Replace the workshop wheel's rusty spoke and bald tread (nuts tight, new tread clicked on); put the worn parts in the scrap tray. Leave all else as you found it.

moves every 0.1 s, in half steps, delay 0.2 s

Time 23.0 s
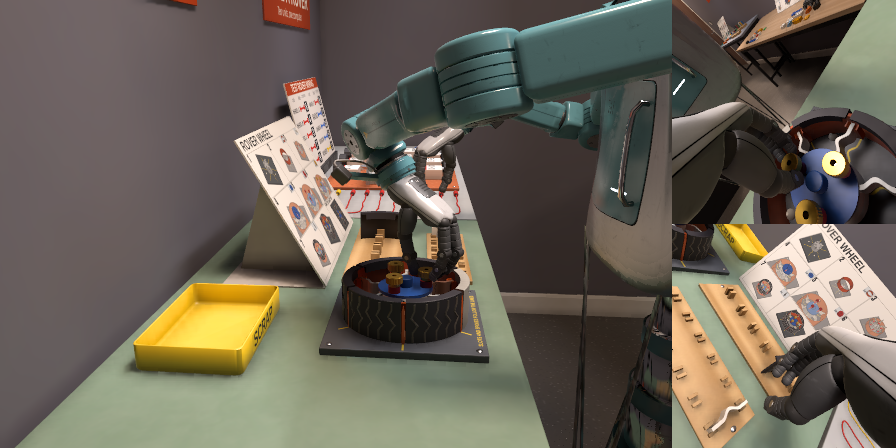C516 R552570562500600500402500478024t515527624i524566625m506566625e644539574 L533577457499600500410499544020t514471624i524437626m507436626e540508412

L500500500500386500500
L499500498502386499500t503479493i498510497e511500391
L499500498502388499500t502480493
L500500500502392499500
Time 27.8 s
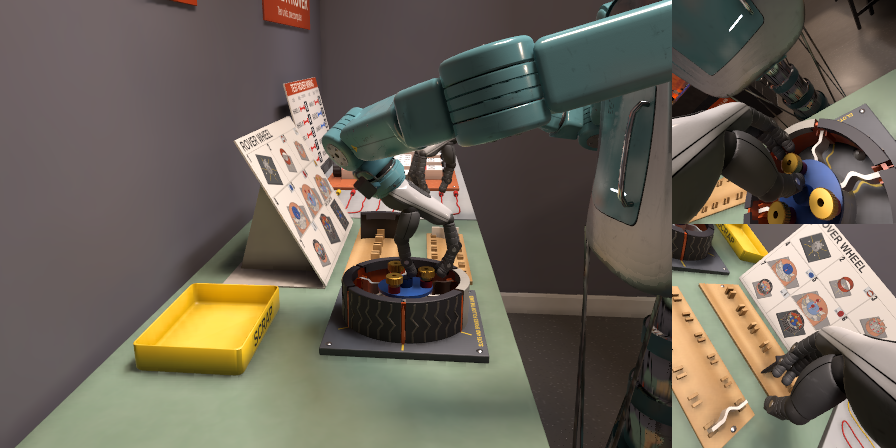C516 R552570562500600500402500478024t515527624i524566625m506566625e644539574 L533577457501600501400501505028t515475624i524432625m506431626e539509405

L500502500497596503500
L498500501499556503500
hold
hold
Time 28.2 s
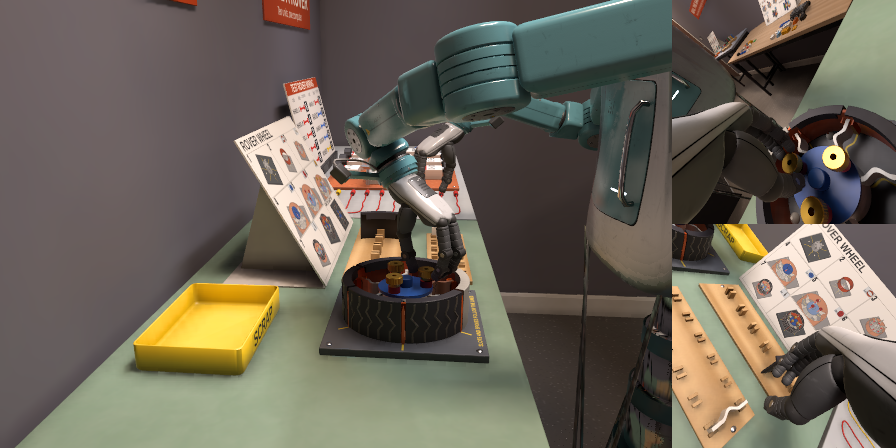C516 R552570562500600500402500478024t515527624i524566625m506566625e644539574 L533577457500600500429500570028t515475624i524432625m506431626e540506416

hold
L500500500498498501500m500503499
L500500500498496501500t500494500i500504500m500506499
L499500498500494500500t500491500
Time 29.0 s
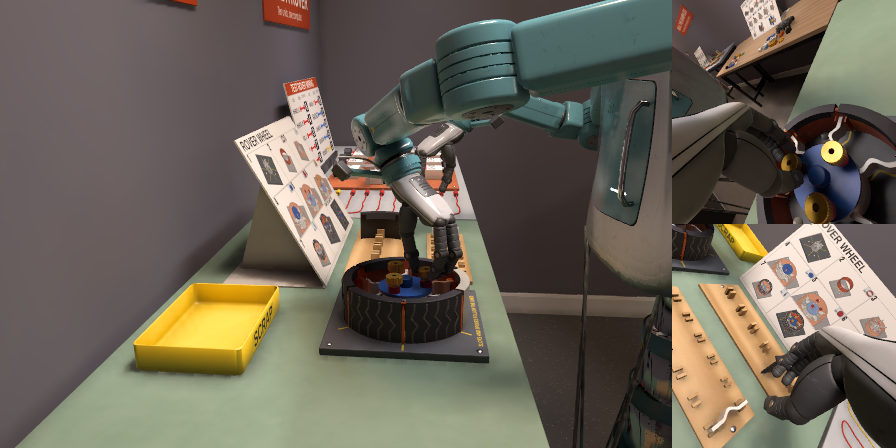C516 R552570562500600500402500478024t515527624i524566625m506566625e644539574 L533577457500600500427500569020t515471625i524435625m507436625e540506416

L497500499500386500500t502483495i499506498m499508497
L500500500500386500500t502479493i498510497m499510496e497506400
L500498500502388499500m499510496
L500498500503388501500
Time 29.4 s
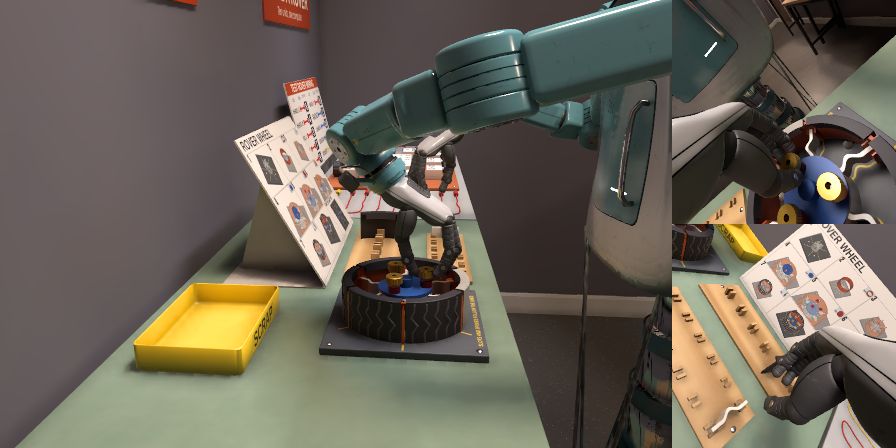C516 R552570562500600500402500478024t515527624i524566625m506566625e644539574 L532577457500600499400500494018t515469624i524436625m506436625e539509399

L500498500503386501500e518492391
L500498500502388499500
L498500501502394499500e516466426
L498498501500410500500
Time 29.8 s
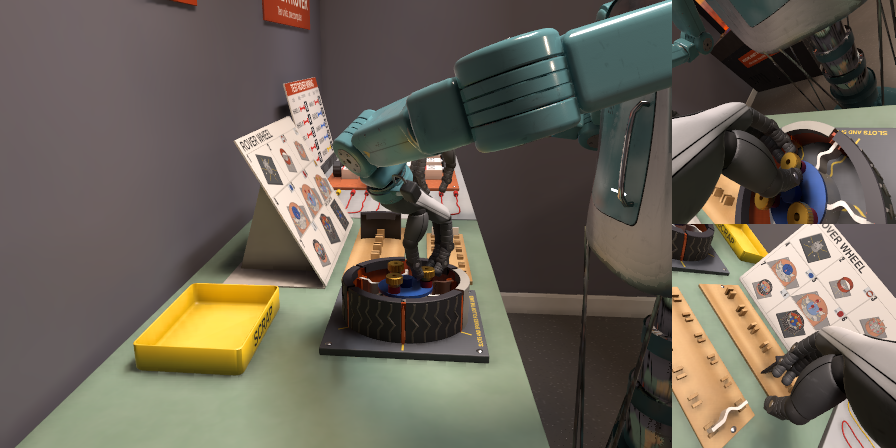C516 R552570562500600500402500478024t515527624i524566625m506566625e644539574 L533577457500600499437499423017t515468624i523436625m506437625e542507377

L500498500502428499500
L498500501502440499500e500462485
L500498500500442500500
L501498502500440500500
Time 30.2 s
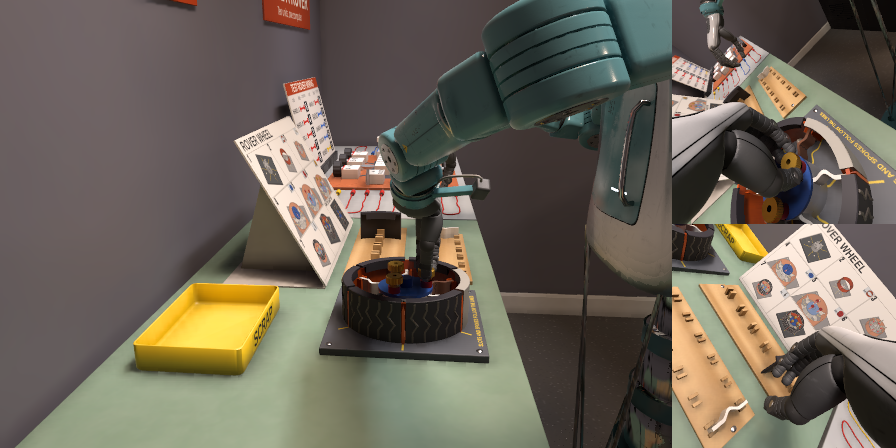C516 R552570562500600500402500478024t515527624i524566625m506566625e644539574 L533577457500600499487499401017t516468624i523436625m506437624e544501370

L501500502500436500500
L500500500500432500500
L498500501500420500500t500482494
L498500501501402502500
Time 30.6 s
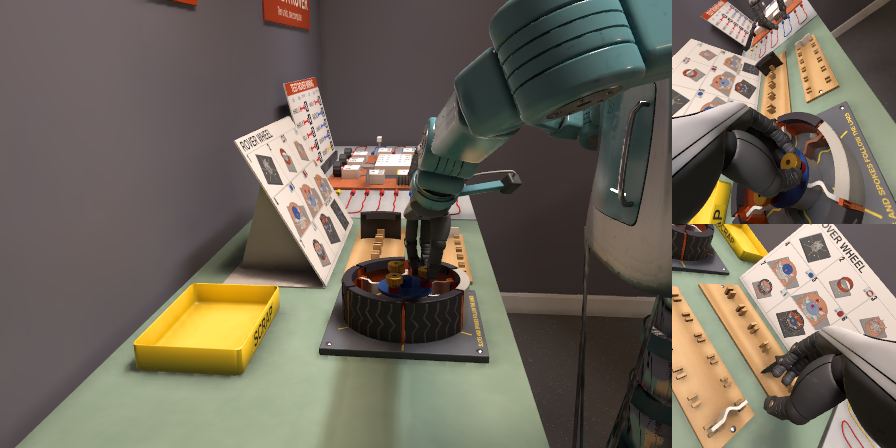C516 R552570562500600500402500478024t515527624i524566625m506566625e644539574 L533577457501600499536499407017t515468624i523437625m505437625e546505366

L498498501501390502500e505570547
L496498501501386502500
L496498501501386502500e496558592
L498498501499386503500
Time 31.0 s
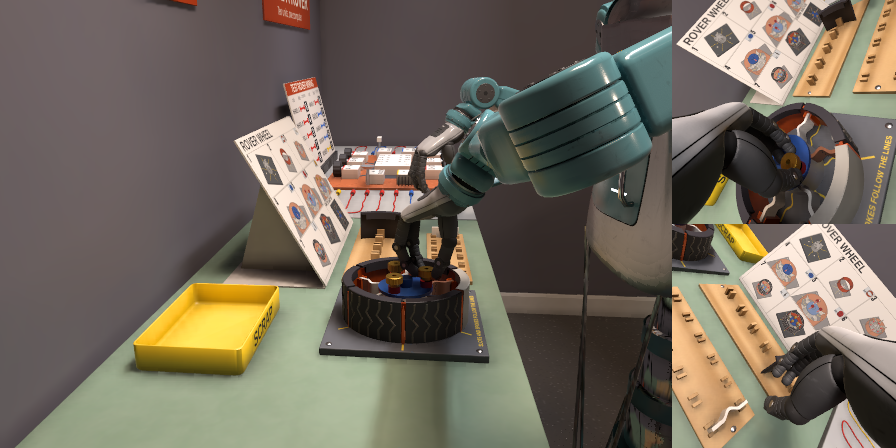C516 R552570562500600500402500478024t515527624i524566625m506566625e644539574 L533577457501600500588499453017t515469624i523437625m506437625e548520374

L497498499498414501500
L497498499498458501500
hold
hold
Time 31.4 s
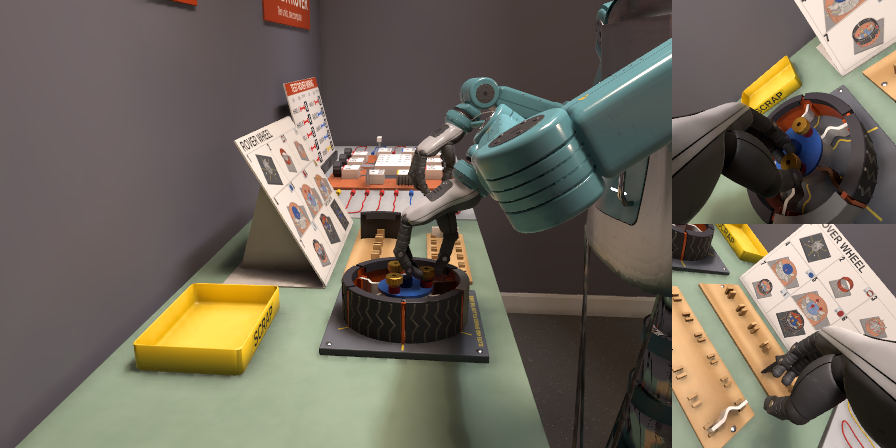C516 R552570562500600500402500478024t515527624i524566625m506566625e644539574 L533577457500600501599499516017t514469624i523437625m505437624e548528388

hold
Lt501486496i499506498m500506498
L497498499500504500500t500496499i500502500m500502500
L497500499500506500500t500501500i500499500m500499500
L497500499498514501500t500501500i500498500m500499500
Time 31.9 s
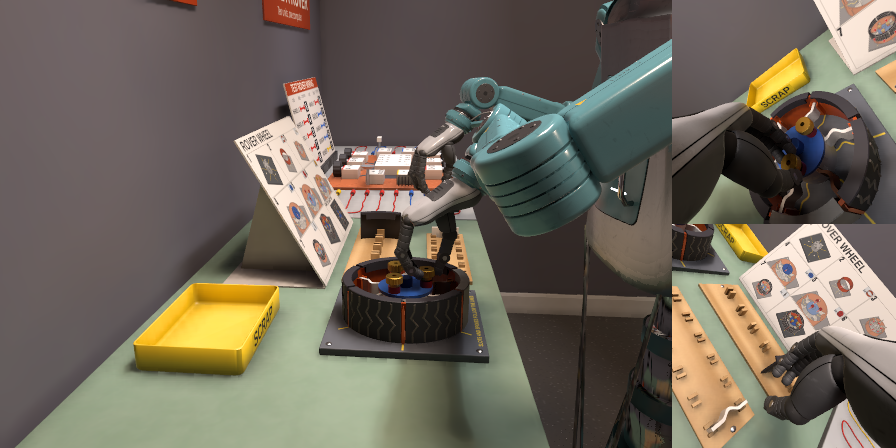C516 R552570562500600500402500478024t515527624i524566625m506566625e644539574 L533577457500600501598500521017t514469624i523437625m505437625e548529389

L499500498497550499500t500501500i500498500m500498500e490468457
L499500498499590498500t500501500i500497500m500497500
L499502498499610498500i500498500e497438404
L501502497499614498500t499501499i500499500
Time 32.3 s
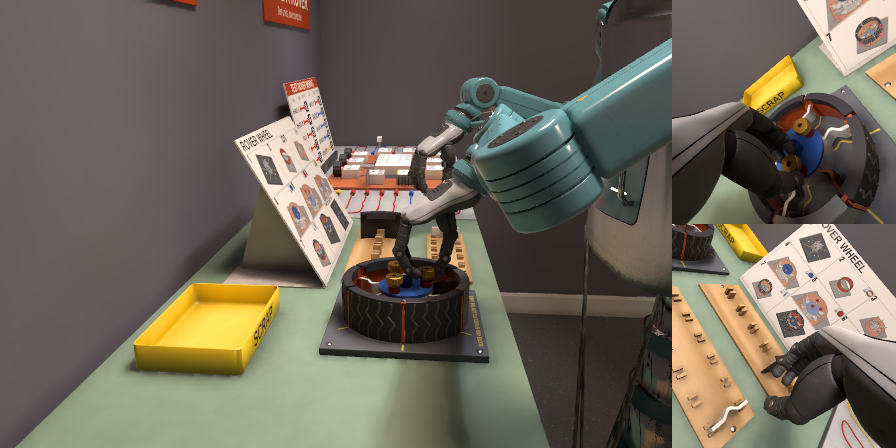C516 R552570562500600500402500478024t515527624i524566625m506566625e644539574 L533577457500600500600500505022t515472625i523435625m506436625e548526386

L502500499501616497500e502430428
L502500499501614497500
L500498500502594499500t500501500i500499500m500499500
L500498500504574499500m501499500e483428505
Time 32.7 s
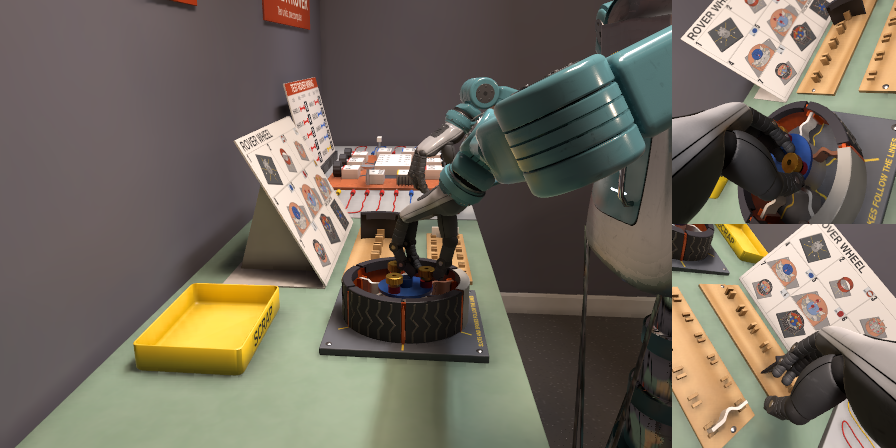C516 R552570562500600500402500478024t515527624i524566625m506566625e644539574 L533577457500600499573499431025t514474624i523434625m506434625e547513369

L500498500501564497500m501499500
L498498501501560497500t501500500i500499500m501499500
L496500501502556499500
L496500499501552502500e497514509
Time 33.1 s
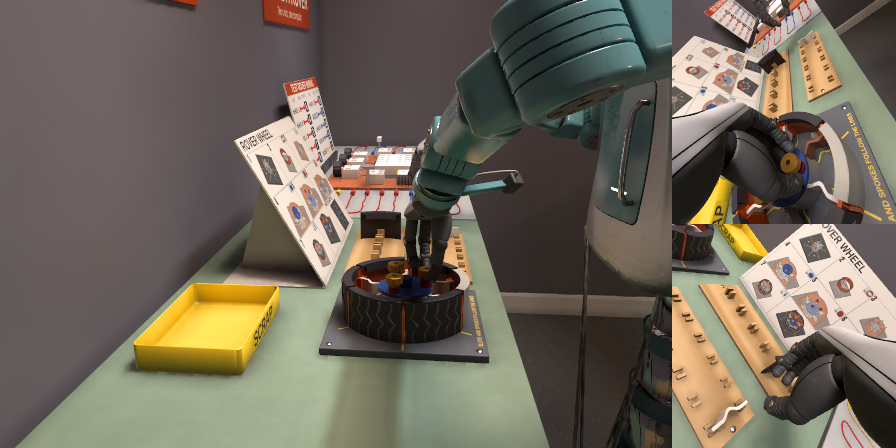C516 R552570562500600500402500478024t515527624i524566625m506566625e644539574 L533577457500600499522499402027t514474624i523433625m506433625e544498368

L500500500500552500500e506552498
L502500499499556498500e506562504
L500500500500576500500
L500500500500596500500
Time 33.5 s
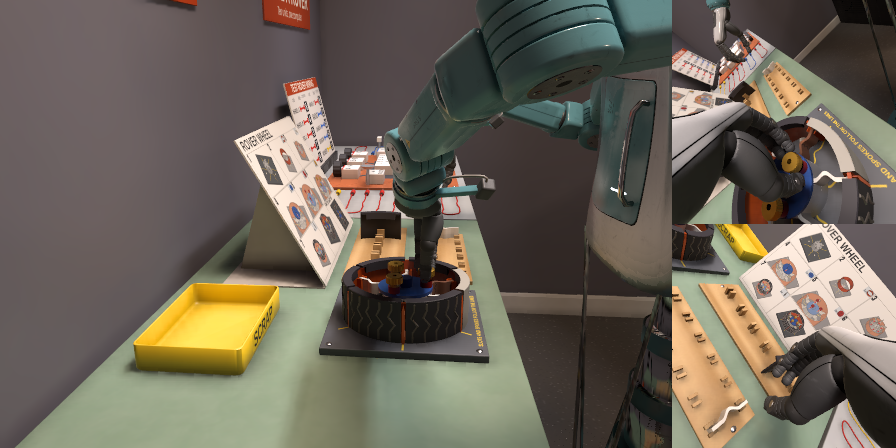C516 R552570562500600500402500478024t515527624i524566625m506566625e644539574 L533577457500600499478499402027t515474624i523432625m507432625e543501372

L501498502500608500500
L501500502500614500500e480510603
L501500502500614500500
L498500501498614501500
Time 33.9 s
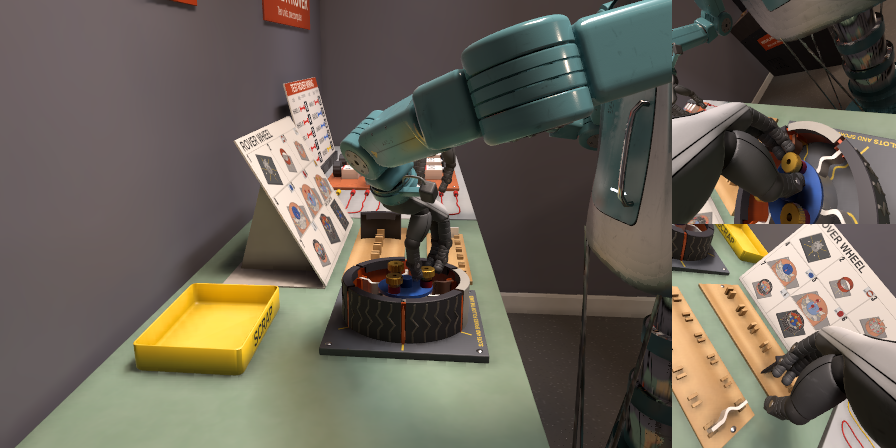C516 R552570562500600500402500478024t515527624i524566625m506566625e644539574 L533577457500600500427500431027t515474624i523432625m507432625e541507382

L498502501499614503500e499490608
L500500500499614503500e503478600
L498500501497614503500
L498500501497610503500e509478567
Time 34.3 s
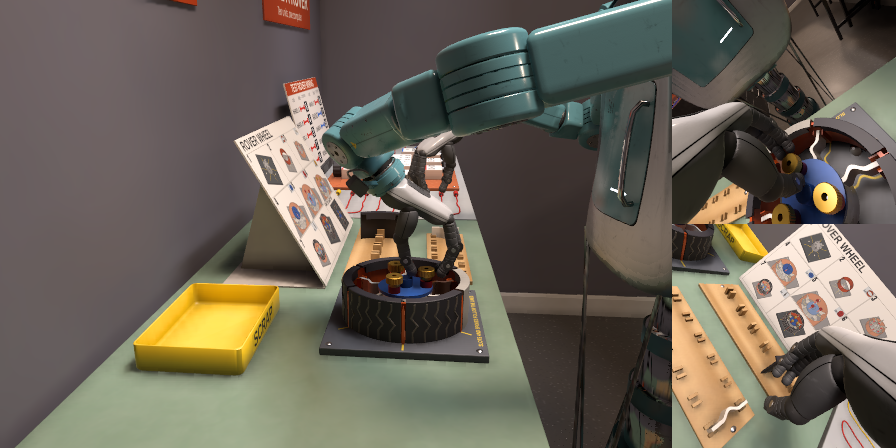C516 R552570562500600500402500478024t515527624i524566625m506566625e644539574 L533577457501600501400501507027t515474624i523432625m507432625e539507404

L498500501499574503500
L497500499499530503500
hold
hold
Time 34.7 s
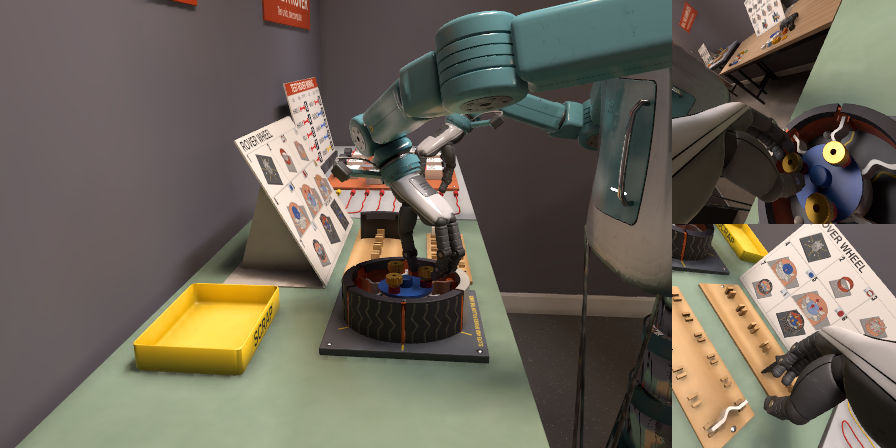C516 R552570562500600500402500478024t515527624i524566625m506566625e644539574 L533577458501600500429500570027t515474624i523432625m507432625e540503417

hold
Lt500496500i500503500m500504500
L500500500501496502500t500491500i500509500
L500500500500494500500t500497500i500503500m500504500
L500500500500488500500t500502500i500501500m500504500
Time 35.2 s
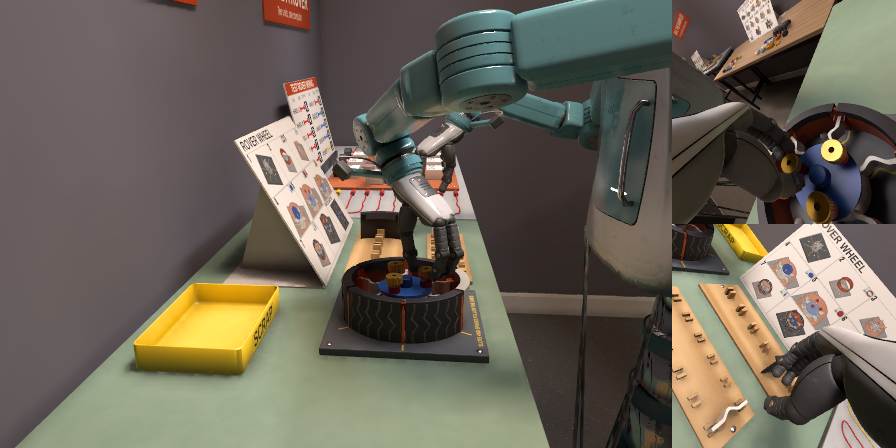C516 R552570562500600500402500478024t515527624i524566625m506566625e644539574 L533577457500600500431500572024t515473624i523434625m507434625e540503417

L500500500500452500500t500499500i500501500m499500500
L498500501500412500500t501491498i500505499m499503499e494512454
L497500499500390500500t502483496i499509498m499507497
L497500499500388500500t502479493i498511496m500509496e493508414
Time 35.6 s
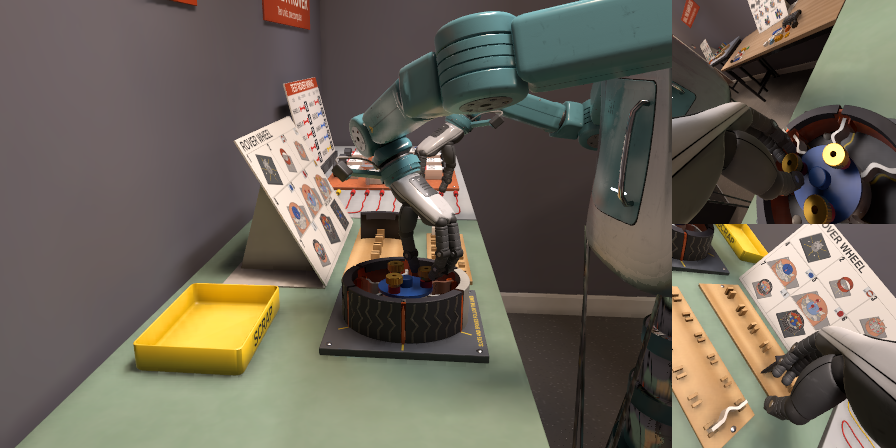C516 R552570562500600500402500478024t515527624i524566625m506566625e644539574 L533577457499600500420500560021t515472624i524436625m507436625e540504415

L499500498500388500500t503481494m500509496
L500500500502386499500i498511496m500510496e502500394
L500500500502386499500i498511497
L500500500502388499500m500509497e515490396
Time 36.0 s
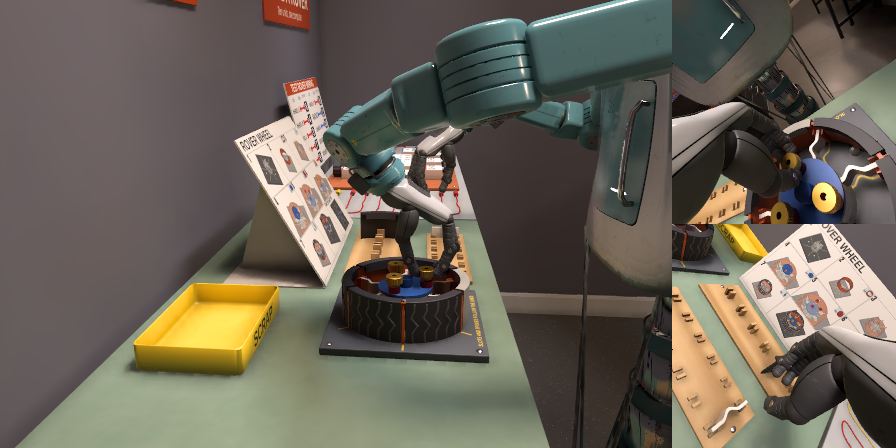C516 R552570562500600500402500478024t515527624i524566625m506566625e644539574 L533577457499600499401499484016t514468624i524437625m506437625e539506399

L500500500500390500500
L499500498501394502500e514456426
L500500500503414501500
L500500500502438499500e502454480
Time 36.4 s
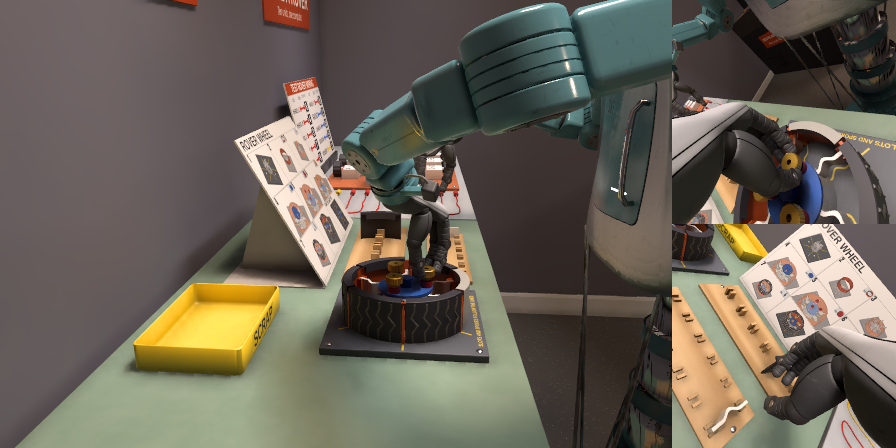C516 R552570562500600500402500478024t515527624i524566625m506566625e644539574 L533577457500600498444499417016t515469624i524438625m506437625e541504378

L498500501502452499500
L498500501500456500500e494448508
L500500500500456500500
L502500499500452500500
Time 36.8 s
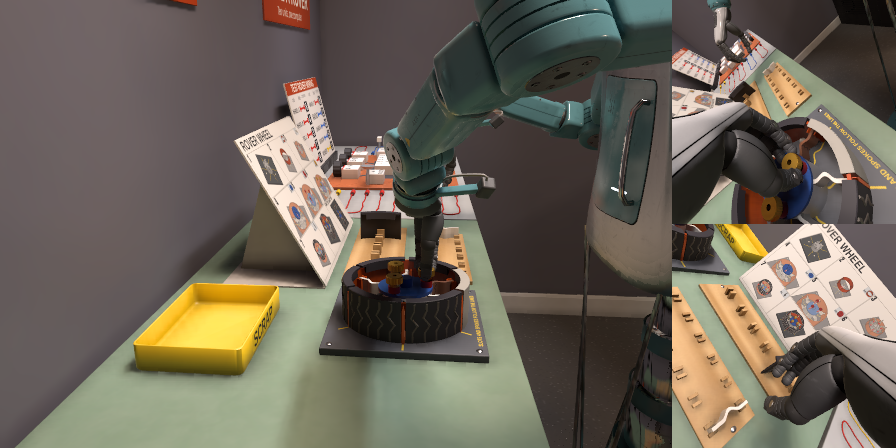C516 R552570562500600500402500478024t515527624i524566625m506566625e644539574 L533577457500600499492499400016t515469624i524438625m507438625e542494372

L502500499500444500500
L500500500500440500500
L500502500500434500500
L500502500500414500500e512570505
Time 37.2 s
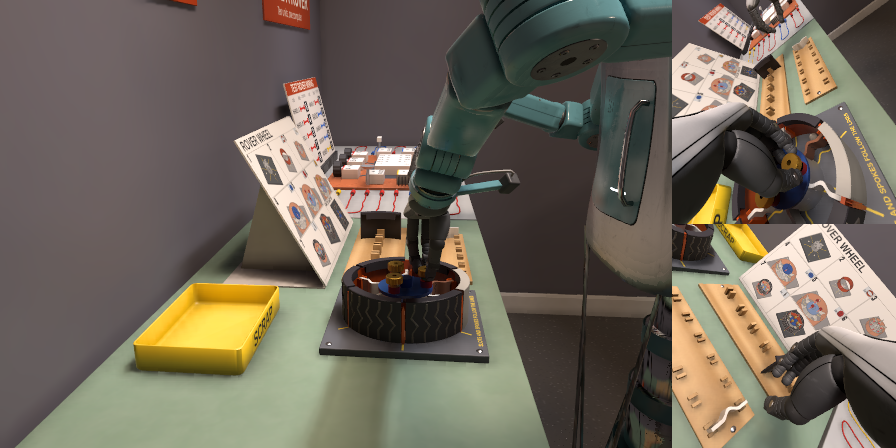C516 R552570562500600500402500478024t515527624i524566625m506566625e644539574 L533577457501600500527499404016t514469624i524438625m506438625e543495370

L498500501500394500500
L498500501501386502500
L498500501501386502500e494564580
L498500501498386501500
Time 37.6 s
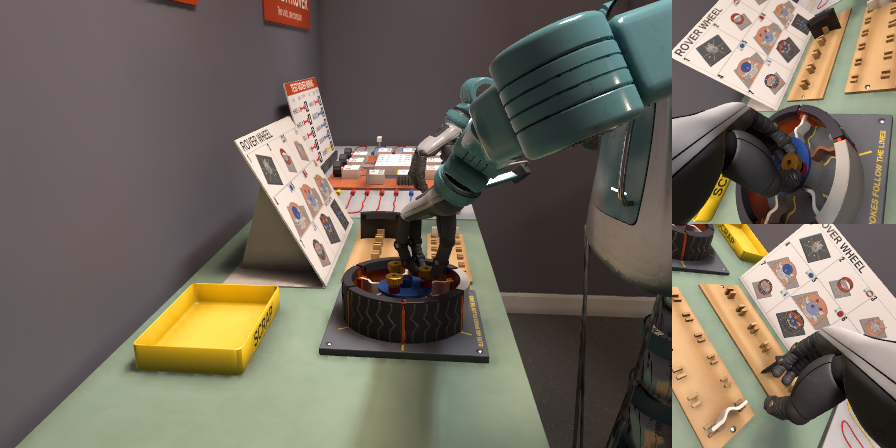C516 R552570562500600500402500478024t515527624i524566625m506566625e644539574 L533577457501600500576499436016t514469624i524438625m506438625e546510370

L498500501498396501500
L500500500498434501500t503479493m499507497e502532560
hold
hold
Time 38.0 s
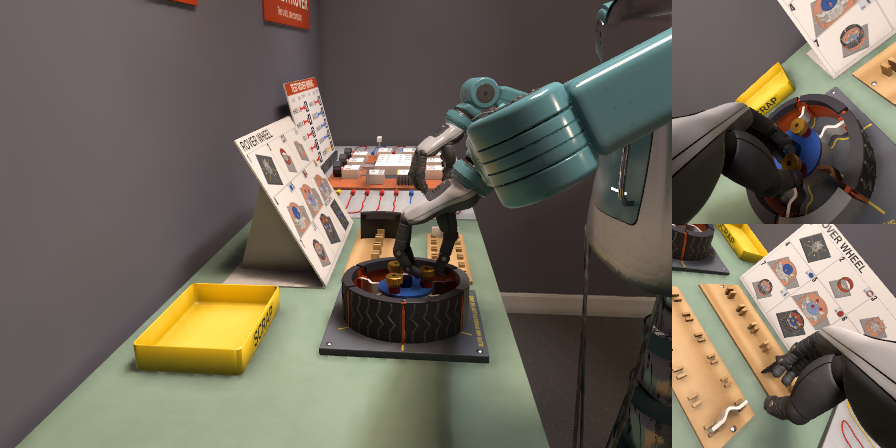C516 R552570562500600500402500478024t515527624i524566625m506566625e644539574 L533577457500600502599499516016t514470624i524439625m506438625e546524389

Lt504480494
L499500498498502501500t502490498i499504499m500504499
L499500498498504501500t500501500i500499500m501500500
Lm500499500
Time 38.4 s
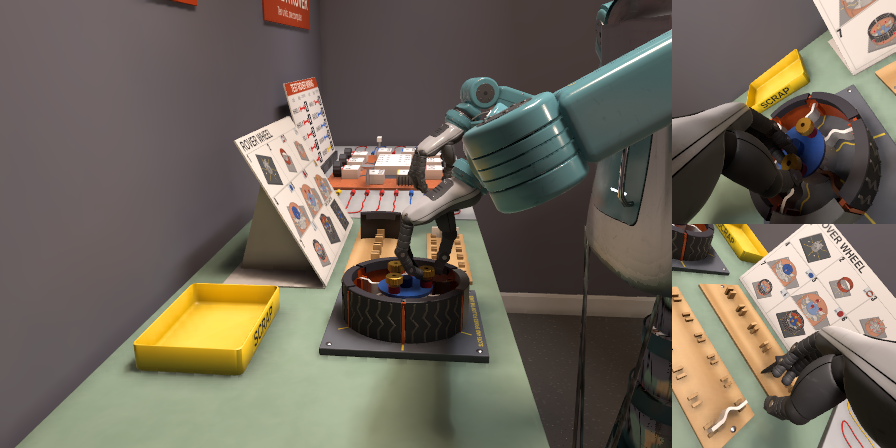C516 R552570562500600500402500478024t515527624i524566625m506566625e644539574 L533577457500600501598500520016t514469624i524439625m506438625e545524390

L500500500499512498500t500501500i500499500m500498500
L498500501499550498500t500501500i500498500m500497500
L500500500500588500500t500503500i500497500m500496500e496454423
L501502497500608500500t500503500i500496500
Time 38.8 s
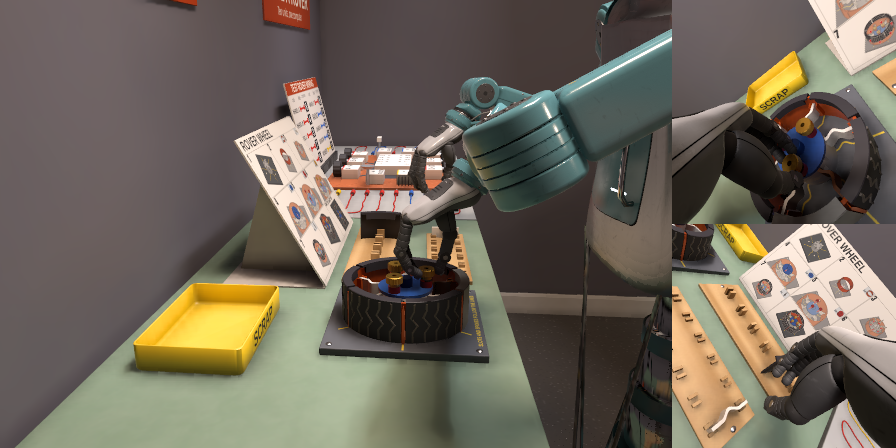C516 R552570562500600500402500478024t515527624i524566625m506566625e644539574 L533577457500600500599500516020t514472625i524437626m506437625e545523389

L501500497500614500500t499503499e506436414
L502500499501616497500t500501500i500498500m500499500
L502500499501612497500t501500500e499424458
L498498501502590499500t501499500i500499500
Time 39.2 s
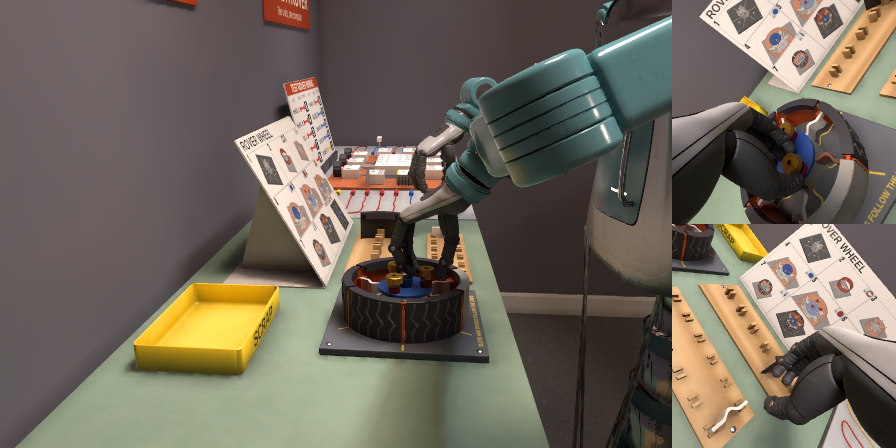C516 R552570562500600500402500478024t515527624i524566625m506566625e644539574 L533577457500600499585499448027t514475624i524433626m506433625e545512373

L498496501502566499500
L501498502501554497500
L500500500501550497500
L497500499500548500500e484446537
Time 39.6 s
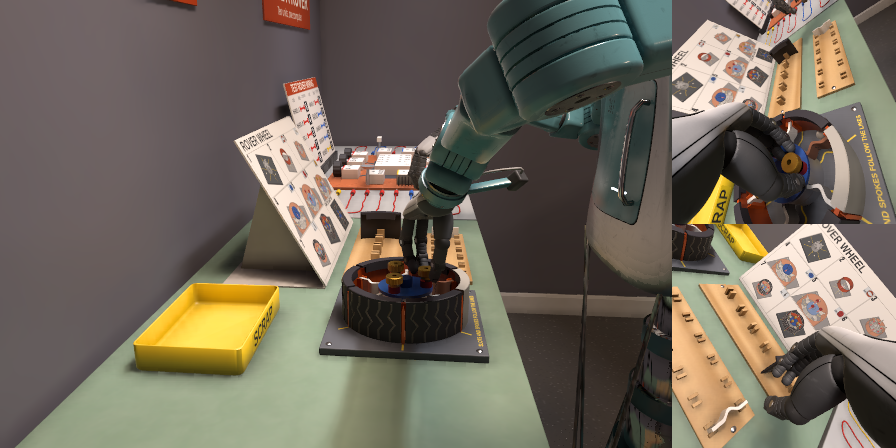C516 R552570562500600500402500478024t515527624i524566625m506566625e644539574 L533577457500600499530499405028t514475624i524432626m506432625e543495370

L496500499500544500500e494488514
L498500501500542500500
L503500501500544500500e506556487
L502500499500544500500
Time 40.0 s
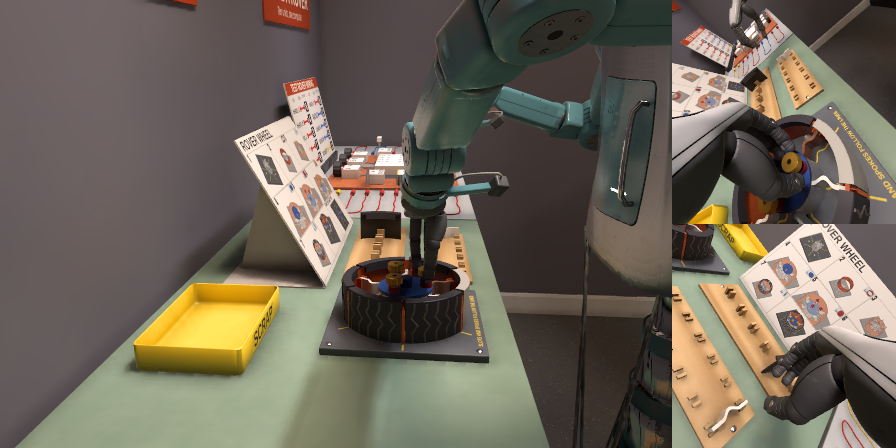C516 R552570562500600500402500478024t515527624i524566625m506566625e644539574 L532577457500600499501499400028t515475624i524432626m506432625e541489374

L500500500500554500500e506564504
L500500500500580500500
L500502500499602498500
L499500503500612500500
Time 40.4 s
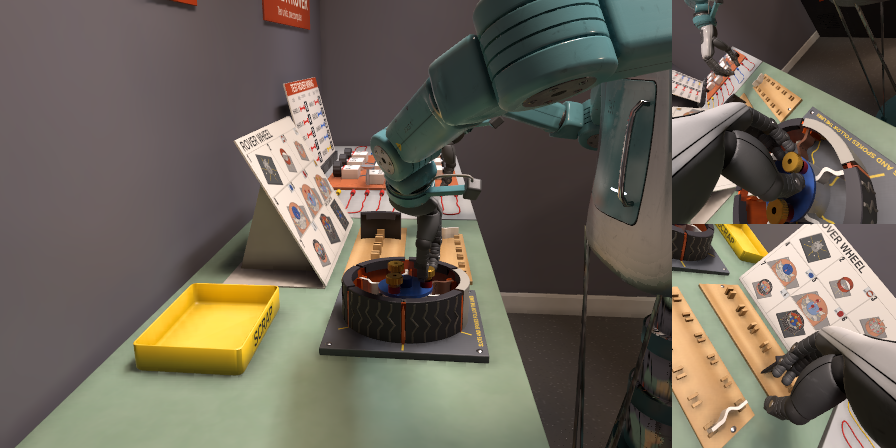C516 R552570562500600500402500478024t515527624i524566625m506566625e644539574 L532577457500600499468499405028t515475624i524432626m506432625e542500373

L501500502500614500500e484508606
L501500502498614501500
L500500500499614503500
L500502500499614503500e501490601
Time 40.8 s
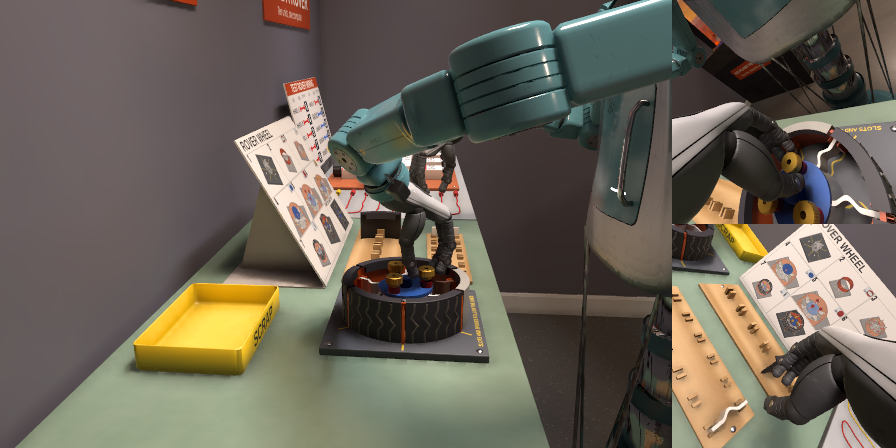C516 R552570562500600500402500478024t515527624i524566625m506566625e644539574 L533577457500600500407501464028t515475624i524432626m506432625e539507396

L498500501499614503500e504478591
L498498501497614503500e507474580
L497500499497598503500
L497500499499556503500
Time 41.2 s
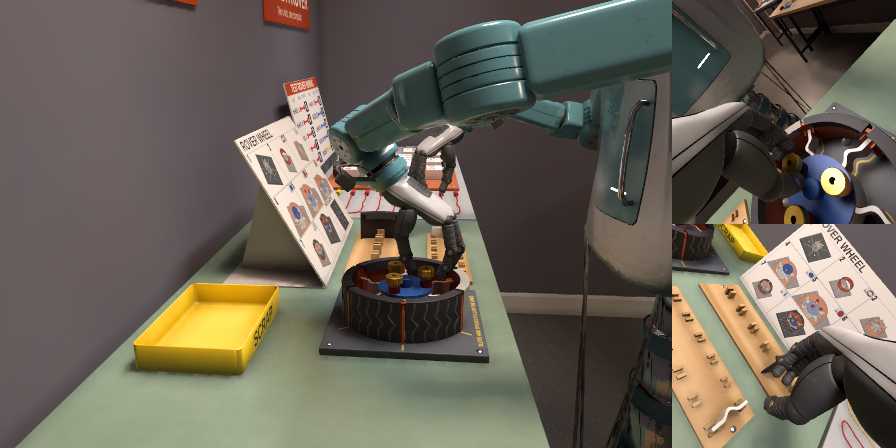C516 R552570562500600500402500478024t515527624i524566625m506566625e644539574 L533577457501600501406500535028t515475624i524432626m506432625e539505410

hold
hold
hold
L498500501498498501500t501499500i500502500m501502500
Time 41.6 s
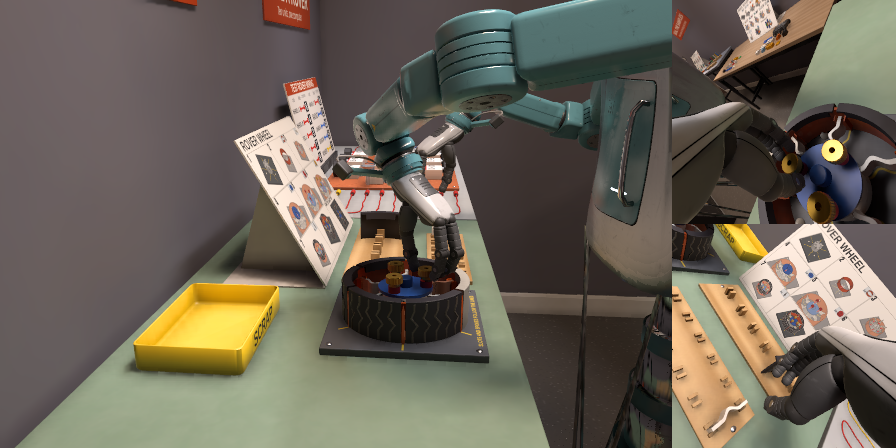C516 R552570562500600500402500478024t515527624i524566625m506566625e644539574 L533577457500600500431500572028t515475624i524432626m506432625e540503417

L500500500498496501500t501495500i500506500m501505500
L500500500500496500500
L500500500500488500500t500496500i500506500m500505500
L500500500500452500500t500501500i500501500m500501500e496504480
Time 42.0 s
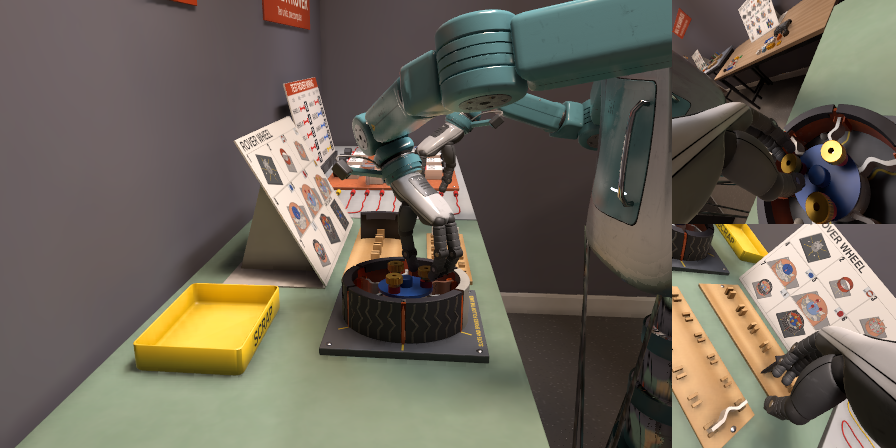C516 R552570562500600500402500478024t515527624i524566625m506566625e644539574 L533577457500600499430500571024t515473624i524434626m507434625e540503417

L500502500501412502500t501493498i499504498m499504498
L498502501501390502500t502485495i499507497m499507496e491510432
L498500501502386499500t502481494i498510497m499510496
L498500501502388499500t502481494m500510496e497504404
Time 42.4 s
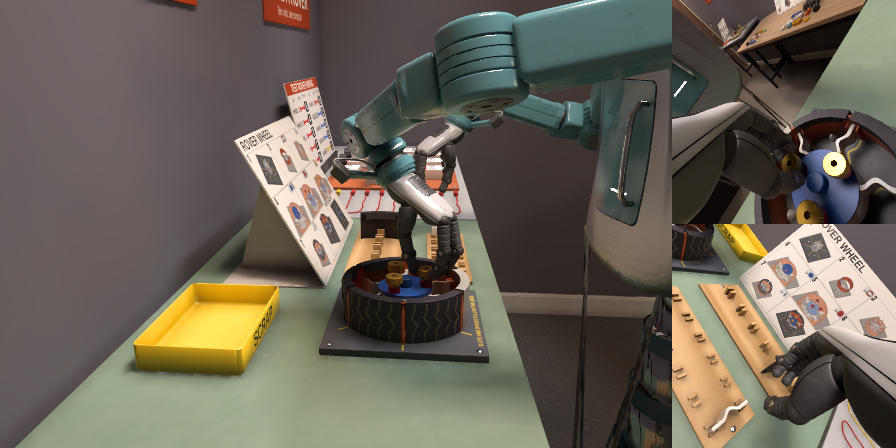C516 R552570562500600500402500478024t515527624i524566625m506566625e644539574 L533577457499600499406499535019t515471624i524437625m506436625e539505409

L500500500502388499500i498510497
L500500500502386499500e508494393
L498500501502386499500t501482494
L498500501500386500500
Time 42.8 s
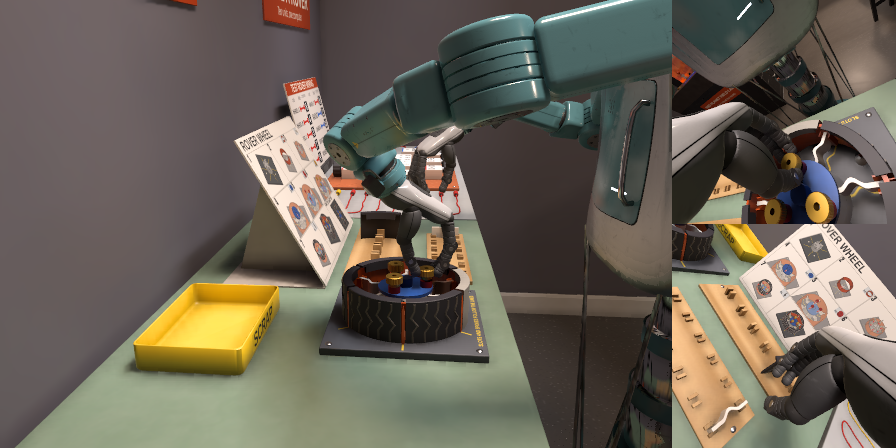C516 R552570562500600500402500478024t515527624i524566625m506566625e644539574 L533577457499600499407499464017t516469624i524438625m507437625e539506394

L498500501501392502500e513458431
L498500501503414501500e506444460
L498500501502438499500
L498500501502450499500
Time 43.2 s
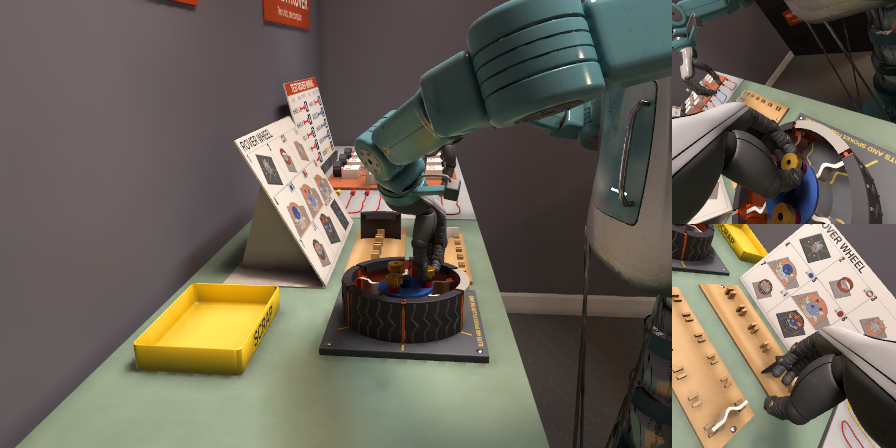C516 R552570562500600500402500478024t515527624i524566625m506566625e644539574 L533577457500600498462498408017t516469624i524438625m507438625e542501375

L500500500500454500500e497460503
L500500500500456500500e502492493
L500500500500450500500
L500500500500442500500
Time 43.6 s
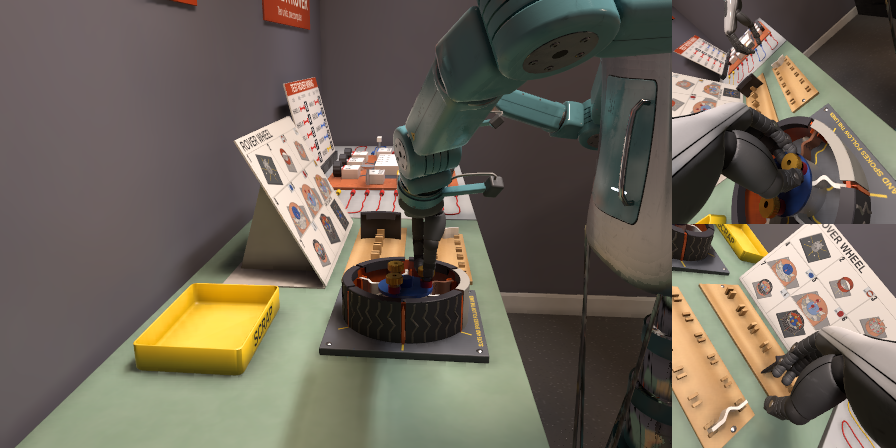C516 R552570562500600500402500478024t515527624i524566625m506566625e644539574 L533577457501600499506499400017t516470624i524438625m507438625e542491372

L500500500500438500500
L500500500500428500500
L498500501501408502500e512572511
L498500501501392502500
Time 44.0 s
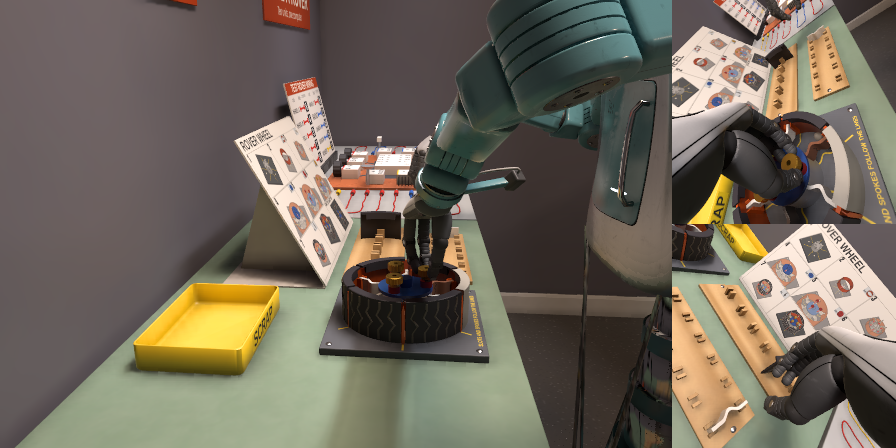C516 R552570562500600500402500478024t515527624i524566625m506566625e644539574 L533577457501600500540499408017t515469624i524438625m507437625e545500368

L498500501501386502500e496568566
L498500501498384501500
L498500501498386501500e496560600
L500498500498406501500
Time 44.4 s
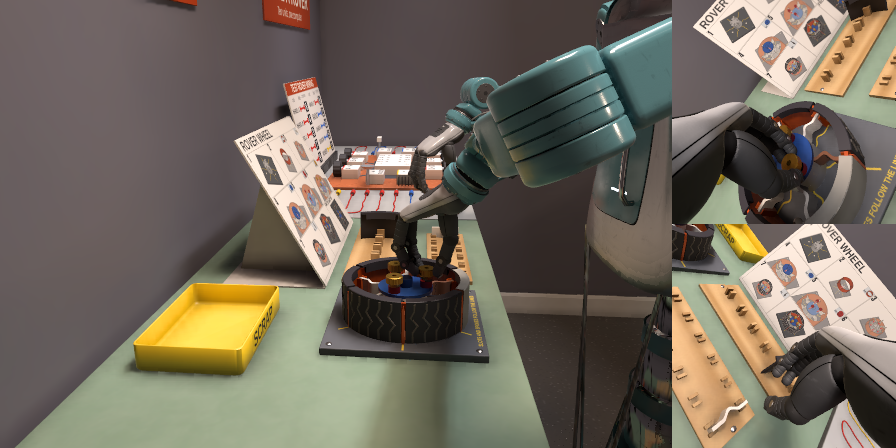C516 R552570562500600500402500478024t515527624i524566625m506566625e644539574 L533577457501600501591500458017t515470624i524438625m507438625e546515374

L500498500498450501500
L500500500498484501500
hold
hold
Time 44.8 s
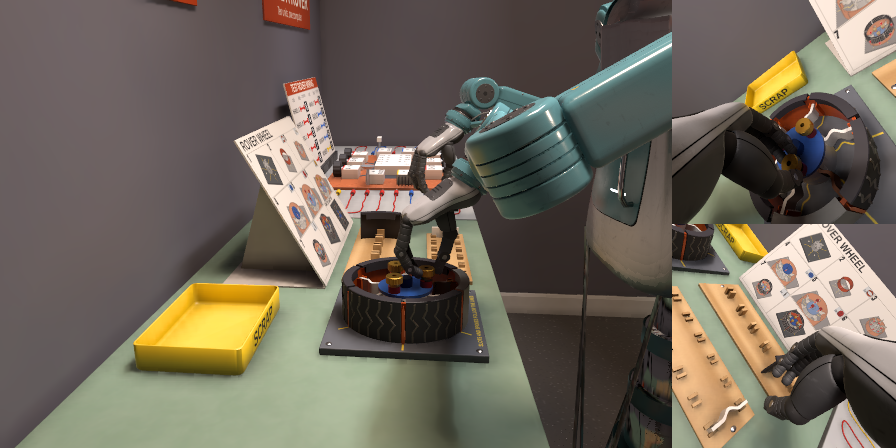C516 R552570562500600500402500478024t515527624i524566625m506566625e644539574 L533577457500600501598499520017t515470624i524439625m507438625e546525389

L500498500498502501500t502484495i499507497m499507497
L500498500498504501500t501494498i499503499m500503499
L498500501500506500500t500501500i500499500m500499500
L498500501500512500500t500501500i500499500
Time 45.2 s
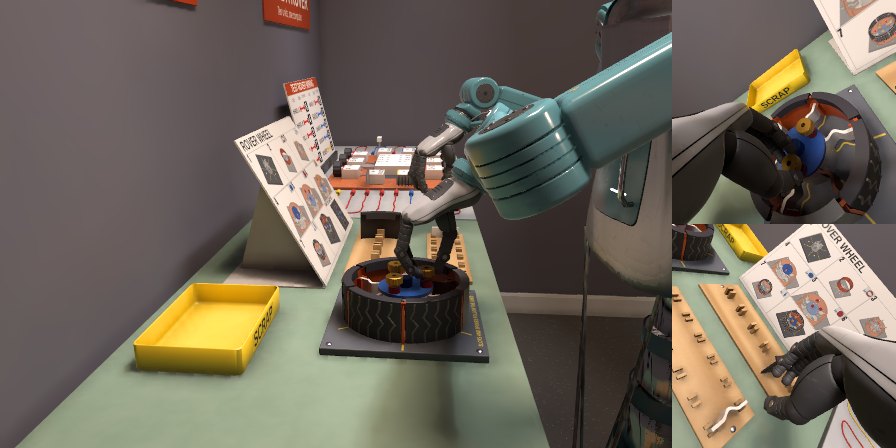C516 R552570562500600500402500478024t515527624i524566625m506566625e644539574 L533577457500600501598500520017t515470624i524439625m507438625e546525390

L500500500500548500500t500501500i500498500m500498500e495470458
L500500500499588498500t500501500i500497500m500497500
L501500496499610498500t500503500i500497500m500497500
L501500497500614500500e505438412
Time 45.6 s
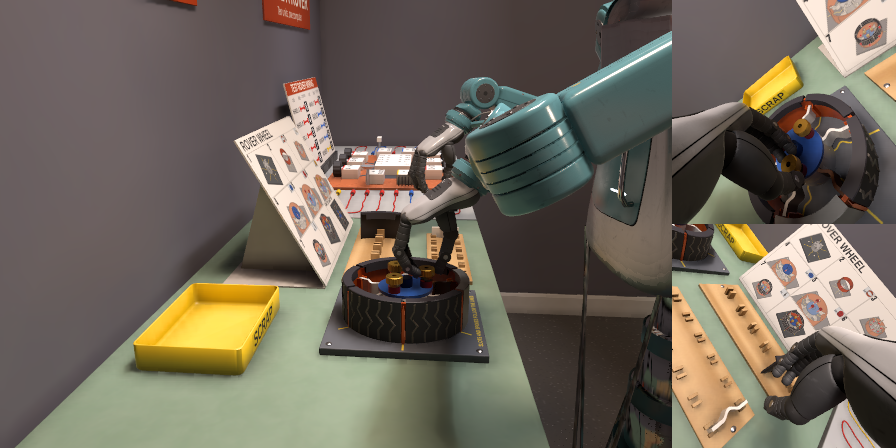C516 R552570562500600500402500478024t515527624i524566625m506566625e644539574 L533577458500600501600500504021t515473624i524437625m507436625e545522386

L502500499502614499500i500498500m500498500
L502500499501612497500t500499500i500498500e497422457
L499500498501590497500t500499500i500498500
L497498499502568499500m500499500
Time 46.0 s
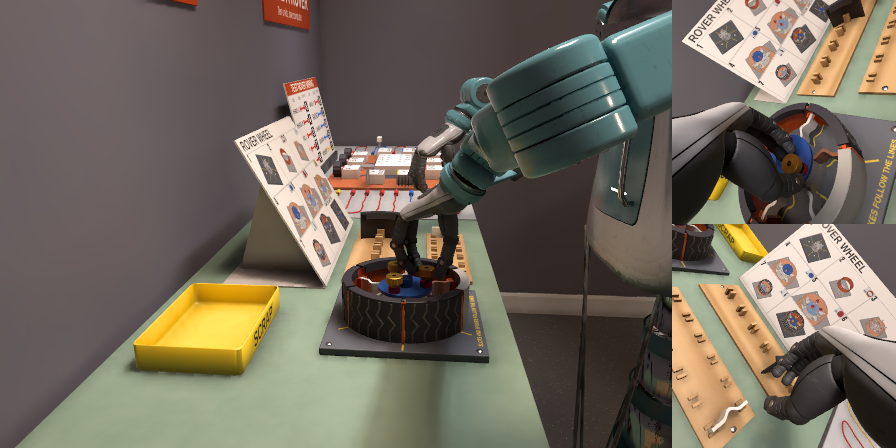C516 R552570562500600500402500478024t515527624i524566625m506566625e644539574 L533577457500600499572499431027t515475624i524434625m507433625e546510369

L500498500501558497500
L500498500501554497500
L496500501500548500500
L496500501501544502500e493494519
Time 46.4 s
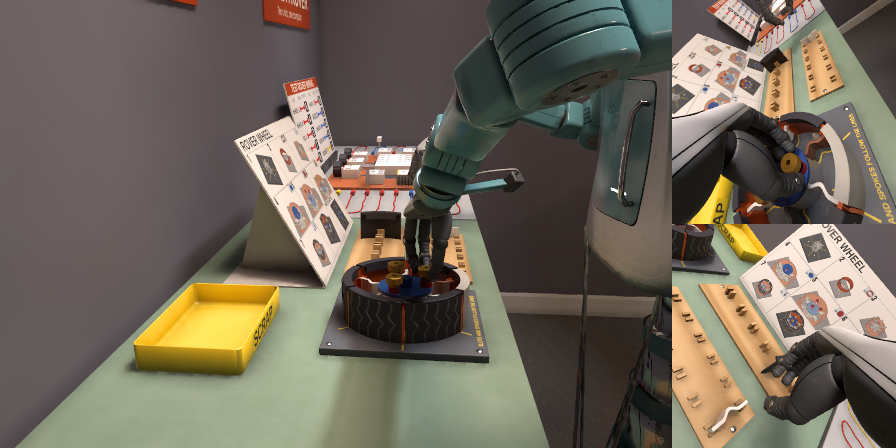C516 R552570562500600500402500478024t515527624i524566625m506566625e644539574 L533577457501600499524499403027t515474624i524432625m507432625e543496369

L498500501500544500500e504542492
L502500499499544498500e508562487
L502500499500544500500
L500500500500560500500e501552516
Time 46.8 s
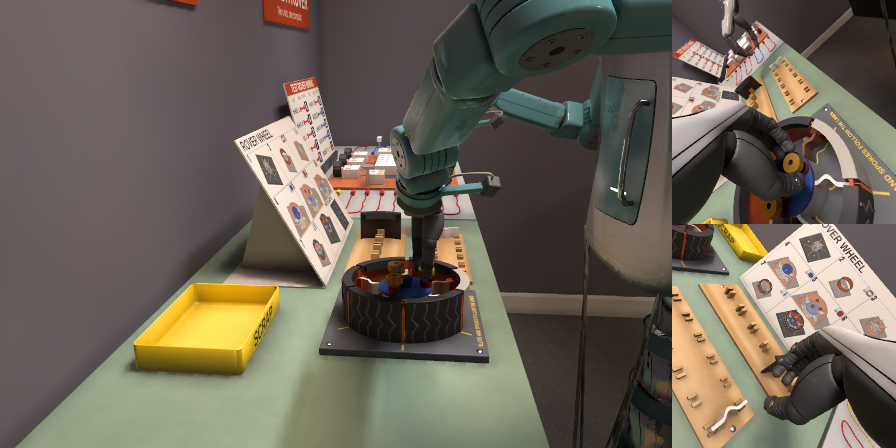C516 R552570562500600500402500478024t515527624i524566625m506566625e644539574 L532577457500600499487500401027t515474624i524432625m507432625e542496373

L500500500500586500500
L500502500500604500500
L501500502500612500500e481516597
L501500502500614500500
